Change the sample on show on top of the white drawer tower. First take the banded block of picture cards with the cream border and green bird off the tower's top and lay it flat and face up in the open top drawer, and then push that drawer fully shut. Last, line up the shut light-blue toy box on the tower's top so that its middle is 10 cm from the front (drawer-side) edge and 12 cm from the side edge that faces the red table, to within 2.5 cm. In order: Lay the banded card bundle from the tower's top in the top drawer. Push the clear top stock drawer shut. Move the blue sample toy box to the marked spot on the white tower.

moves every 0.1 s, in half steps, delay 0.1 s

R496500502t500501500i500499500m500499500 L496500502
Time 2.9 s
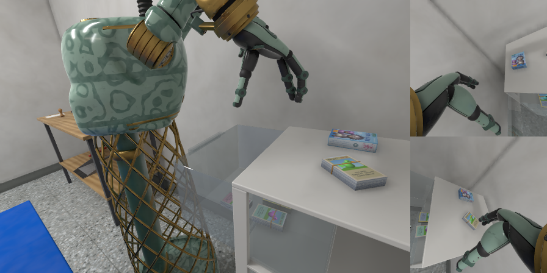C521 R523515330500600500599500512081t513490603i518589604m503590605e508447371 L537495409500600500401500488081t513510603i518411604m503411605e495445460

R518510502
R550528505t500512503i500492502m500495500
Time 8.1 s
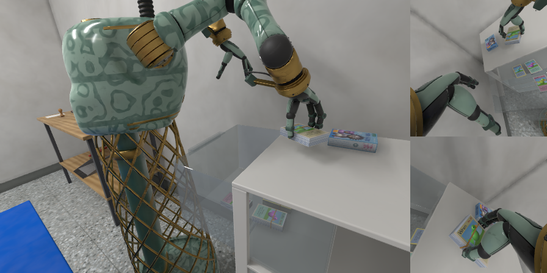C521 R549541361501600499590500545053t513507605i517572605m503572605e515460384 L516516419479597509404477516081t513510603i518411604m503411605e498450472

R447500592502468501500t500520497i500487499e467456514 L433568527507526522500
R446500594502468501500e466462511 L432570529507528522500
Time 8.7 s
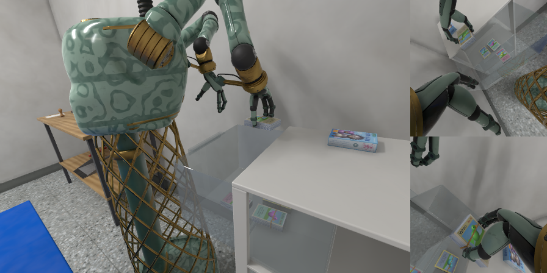C521 R533543391501600499568500573053t513507604i518572605m503572605e505450388 L494539429461588526422453541081t513510603i518411604m503411605e505462475

R469568556502482501500t500519498i500488499e541546496 L458578515505522518500
R480588533502492501500e559572487 L478582507504518515500
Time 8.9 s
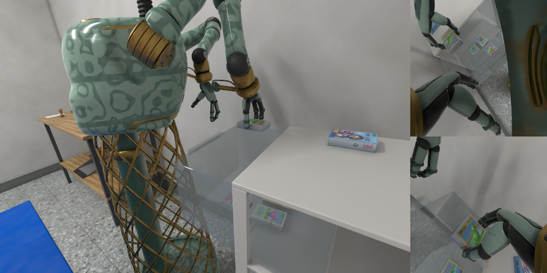C521 R530550398500600499563500578053t512507604i518572605m503572605e509455388 L489548432457585531429447547081t513510603i518411604m503411605e508468473

R491598513e564590476 L492578502502514511500
R497602501e555600476 L497548498501508506500
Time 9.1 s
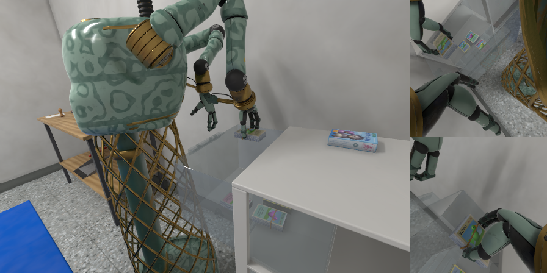C521 R529561400500600500562500579053t512507604i518572605m503572605e516464386 L488556432455582534434443550081t513510603i518411604m503411605e511476471

R497604498e538606487 L497516498
R494602498
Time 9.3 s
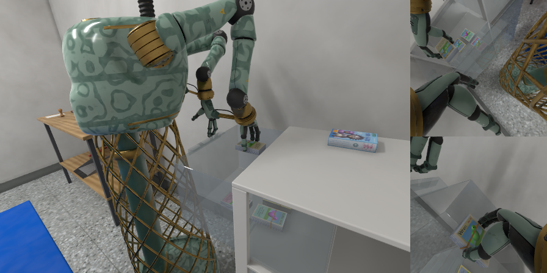C521 R529573399500600500562500579053t512507604i518572605m503572605e521476384 L488558432455582535436443551081t513510603i518411604m503411605e511477470

R493602500 L494500501501500498500
R497602501
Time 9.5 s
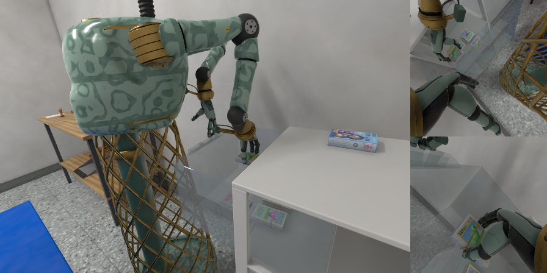C521 R529584399500600500562500579053t512507604i518572605m503572605e522488384 L488558432455582535435443550081t513510603i518411604m503411605e511477470

R497598501
R498580499 L500500500
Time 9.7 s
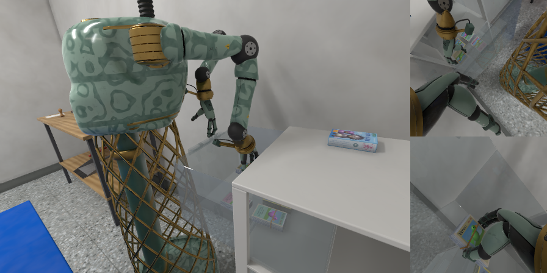C521 R529596399500600500562500579053t512507604i518572605m503572605e521499383 L488558432455582536435443550081t513510603i518411604m503411605e511477470

R498560499
R497540501
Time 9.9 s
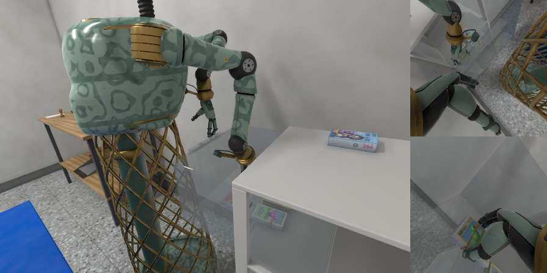C521 R529603399500600500562500579053t512507604i518572605m503572605e519506382 L488558432455582536435443550081t513510603i518411604m503411605e511477470

R497526501
R497512501
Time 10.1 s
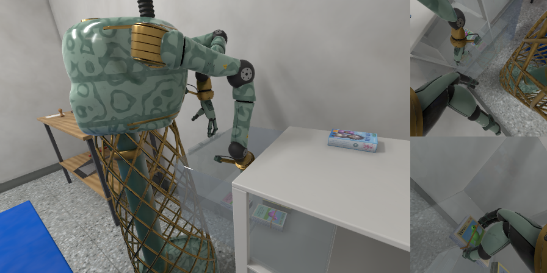C521 R529606399500600500562500579053t512507604i518572605m503572605e518509381 L488558432455582535435443550081t513510603i518411604m503411605e511477470

Rt502519498m500492499
hold
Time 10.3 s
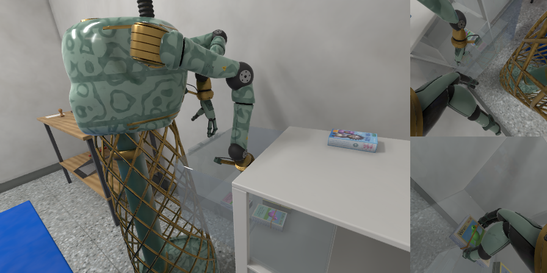C521 R529606399500600500562500578053t512506604i518571605m503572605e518509381 L488558432455582535435443550081t513510603i518411604m503411605e511477470

hold
R498500499
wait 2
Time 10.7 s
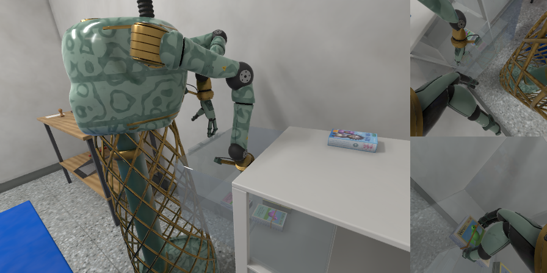C521 R529606399500600500562500579053t512506604i518571605m503572605e518509381 L488558432455582535435443550081t513510603i518411604m503411605e511477470

R497500501
Rt501511500i499493500m500496500
Rt500502500i500499500m500499500
Rt500499500i500501500m500501500
Rt500498500i500503500m500503500
Rt500497500i500504500m500504500
Rt500494500i500506500m500506500
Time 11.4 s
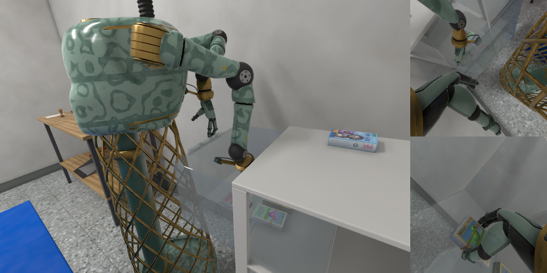C521 R529606399500600500562500579058t512504604i518574605m503574605e518509381 L488558432455582535435443550081t513510603i518411604m503411605e511477470

Rt501492500i500508500m500508500
Rm500506500
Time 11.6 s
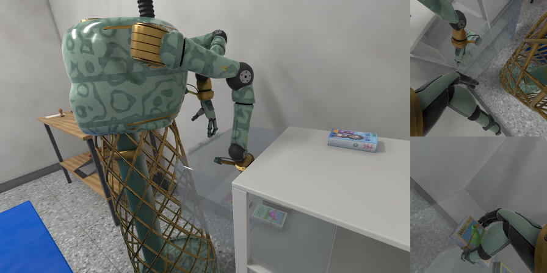C521 R529606399500600500562500579065t512500604i518578605m503578605e518509381 L488558432455582535435443550081t513510603i518411604m503411605e511477470

hold
hold
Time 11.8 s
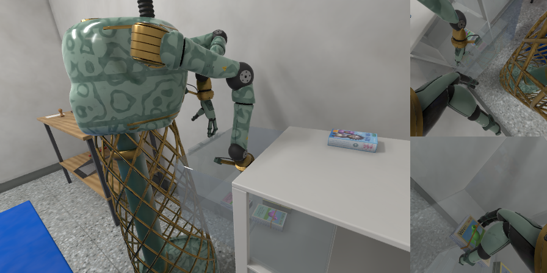C521 R529606399500600500562500579074t513496604i518582605m503582605e518509381 L488558432455582536435443550081t513510603i518411604m503411605e511477470

R500490500
R498470499t500501500
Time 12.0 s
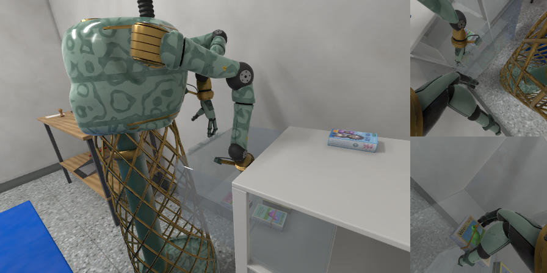C521 R529606399500600500562500579075t513495604i518583605m503583605e519508381 L488558432455582536435443550081t513510603i518411604m503411605e511477470

R497444501
R496416502
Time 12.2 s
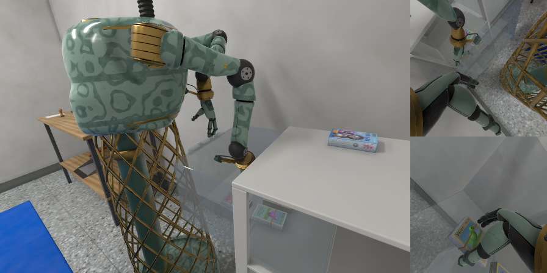C521 R529602399500600500562500578074t513496604i518583605m503583605e520503382 L488558432455582536435443550081t513510603i518411604m503411605e511477470

R496400502
R497394501
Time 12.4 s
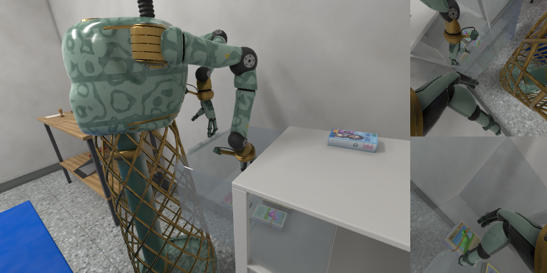C521 R529591399500600500562500578074t513496604i518583605m503583605e522492384 L488558432455582536435443550081t513510603i518411604m503411605e511477470

R497394501
R497392501e491392477
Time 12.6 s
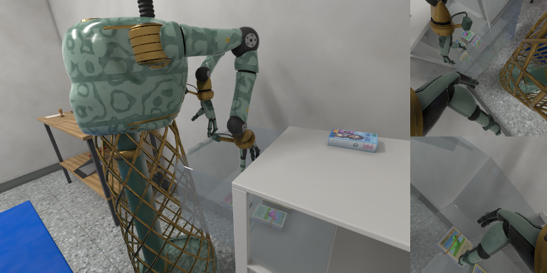C521 R529580399500600500562500578074t513496604i518583605m503583605e521480384 L488558432455582536435443550081t513510603i518411604m503411605e511477470

R497392501e481390468
R497394501
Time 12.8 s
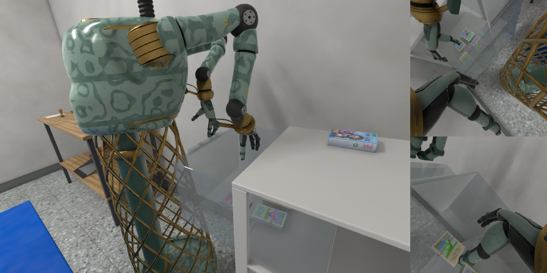C521 R529568399500600500562500578074t513496604i518583605m503583605e519468381 L488558432455582535435443550081t513510603i518411604m503411605e511477470

R497394501
R497392501
